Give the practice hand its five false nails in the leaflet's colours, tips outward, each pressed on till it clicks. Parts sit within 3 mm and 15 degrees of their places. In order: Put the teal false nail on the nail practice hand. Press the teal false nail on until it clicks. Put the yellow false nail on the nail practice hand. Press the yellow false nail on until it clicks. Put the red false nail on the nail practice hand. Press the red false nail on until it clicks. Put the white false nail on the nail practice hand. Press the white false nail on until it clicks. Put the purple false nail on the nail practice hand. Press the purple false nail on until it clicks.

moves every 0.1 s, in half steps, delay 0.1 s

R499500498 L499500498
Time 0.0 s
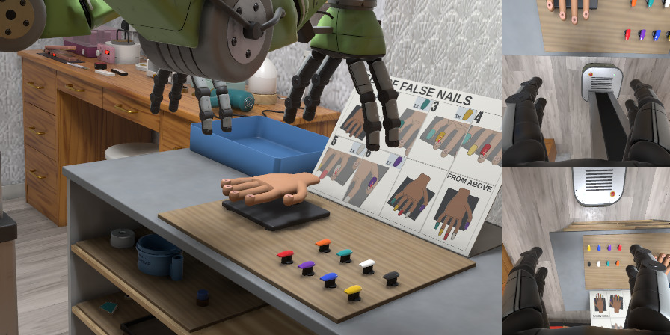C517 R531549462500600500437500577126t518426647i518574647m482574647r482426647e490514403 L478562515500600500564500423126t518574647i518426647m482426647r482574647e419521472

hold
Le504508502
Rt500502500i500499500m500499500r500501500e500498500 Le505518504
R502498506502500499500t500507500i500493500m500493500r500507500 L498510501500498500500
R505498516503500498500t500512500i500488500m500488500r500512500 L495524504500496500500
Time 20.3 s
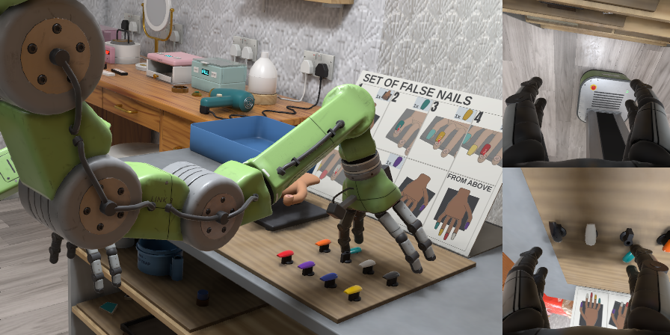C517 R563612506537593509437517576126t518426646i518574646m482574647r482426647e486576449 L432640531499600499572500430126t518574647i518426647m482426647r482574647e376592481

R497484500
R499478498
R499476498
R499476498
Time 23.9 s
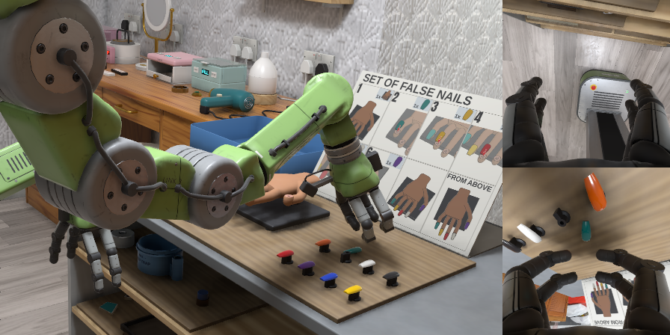C517 R559610522541591509478501598030t518475631i518521631m482520631r482479631e486572459 L432640531499600499572500430126t518574647i518426647m482426647r482574647e376592481

Rt500504499i500498499m500498499r500502499
Ri500497499m500497499r500503499
Ri500499500m500500499r500501500
R499502498t500501500i500501500m500502500r500499500
R500514500
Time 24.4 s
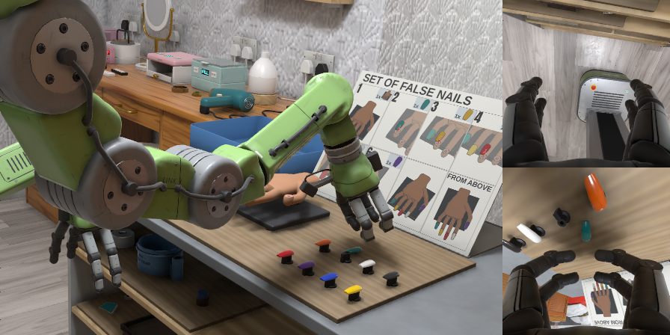C517 R559610522541591509478501598024t518479630i518519630m482519630r482481630e486573459 L432640531499600499572500430126t518574647i518426647m482426647r482574647e376592481

R500528500502498499500
R499530498
R499526498503498500500
R499518498
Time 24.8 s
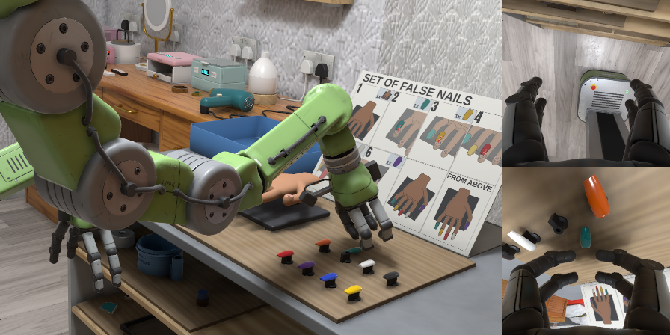C517 R559615522541591510477500597025t518479630i518520630m482521630r482480630e485575458 L432640531499600499572500430126t518574647i518426647m482426647r482574647e376592481

R499512498
R499508498
R499508498
R499506498
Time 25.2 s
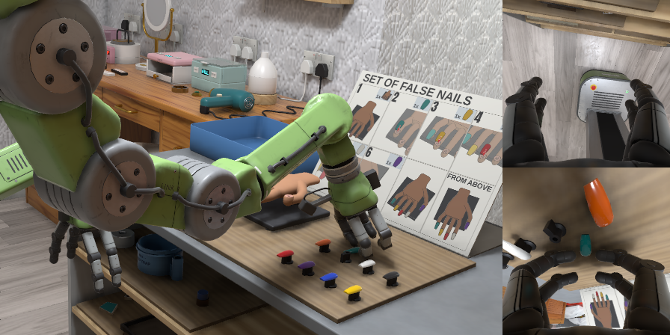C517 R559618522541591510477499597025t518479630i518520630m482521630r482480630e485576458 L432640531499600499572500430126t518574647i518426647m482426647r482574647e376592481

hold
hold
Rt500505501i500496501m500496501r500504501
hold
R499502498i500495500m500495500r500505500
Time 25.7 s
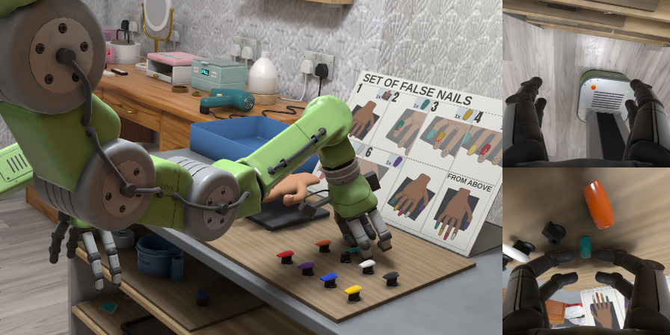C517 R559618522541591511477499597022t518482630i518519630m482519631r482481631e485576458 L432640531499600499572500430126t518574647i518426647m482426647r482574647e376592481

Rt500503500i500495500m500495500r500505500
Rt500503500i500495500m500495500r500505500
Ri500495500m500495500r500505500
Rt500503500i500495500m500495500r500505500
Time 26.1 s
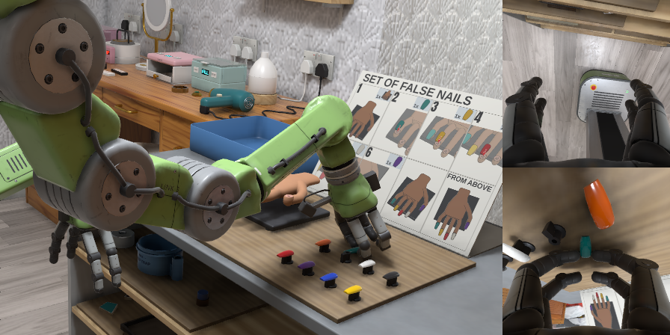C517 R559618522541591511477499597013t518485631i518514631m482514631r482487631e485576458 L432640531499600499572500430126t518574647i518426647m482426647r482574647e376592481

Rt500498500i500499500m500495500r500505500
Ri500501500m500495500r500505500
Rm500495500r500505500
Rt500502500i500498500m500498499r500502499
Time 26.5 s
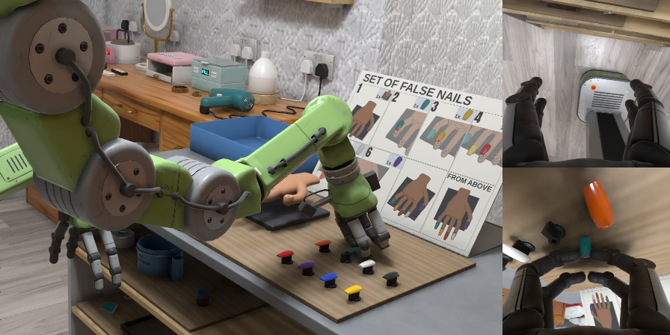C517 R559618522541591510477499597012t518485630i518513630m482508631r482493631e485576458 L432640531499600499572500430126t518574647i518426647m482426647r482574647e376592481

Rt500504499i500495498m500496497r500504497
Ri500494498r500504496
Rt500504499i500493498m500495497r500505497
hold
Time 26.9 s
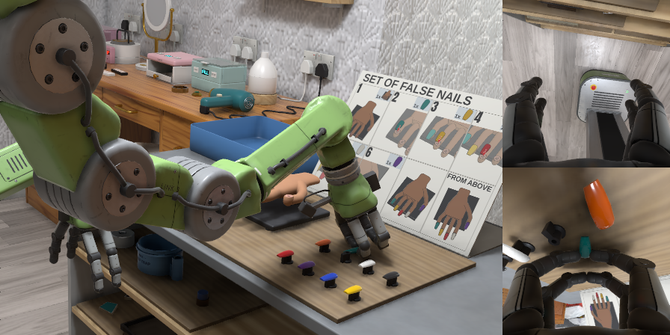C517 R559618522541591510477499597010t518486630i518512630m482507630r482494630e485576458 L432640531499600499572500430126t518574647i518426647m482426647r482574647e376592481

Rm500496498r500504498
hold
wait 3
R499498498
R499494498
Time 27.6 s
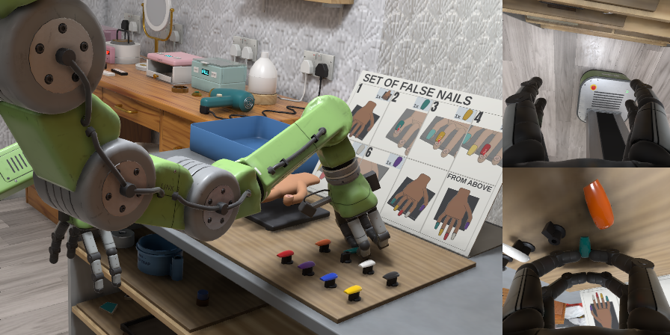C517 R559618522541591510477499597009t518486630i518512631m482506630r482494630e485576458 L432640531499600499572500430126t518574647i518426647m482426647r482574647e376592481

R499490498i500495497m500497498r500503498
R499486498t500503499i500497498m500498499r500502499
R499482498
R499480498
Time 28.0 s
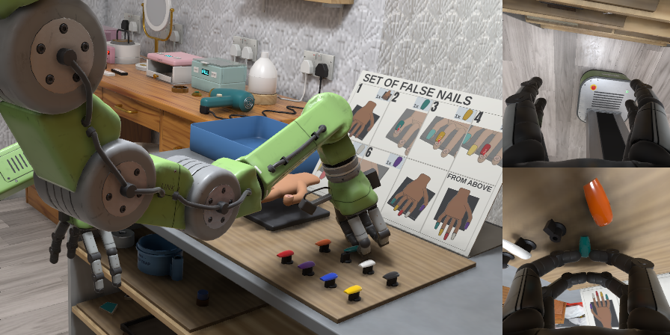C517 R559617522541591510477499597010t518486631i518512631m482507630r482494630e485575458 L432640531499600499572500430126t518574647i518426647m482426647r482574647e376592481

R499480498i500496498
R499482498
R499488498
hold
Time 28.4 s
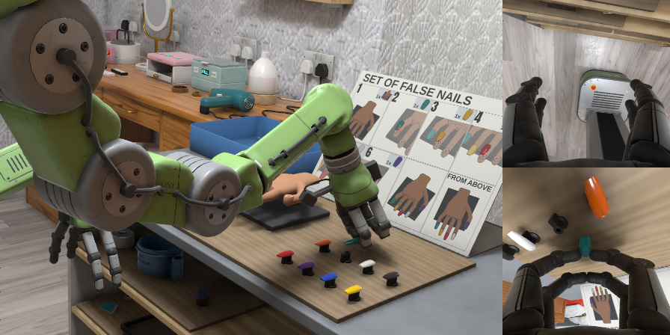C517 R559613522541591511477499597010t518486631i518512631m482507630r482494630e485574458 L432640531499600499572500430126t518574647i518426647m482426647r482574647e376592481

R499498498
hold
R499498498498498501500
R498496497498490504500
R498494494496482508500
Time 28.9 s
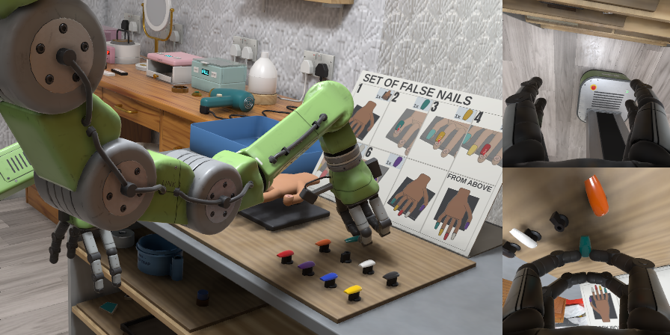C517 R559612522540591511474500596010t518486631i518512631m482507630r482494630e486574458 L432640531499600499572500430126t518574647i518426647m482426647r482574647e376592481

R496492491494476509500
R493490490494474509500
R490488487493476510500
R488486487493476510500
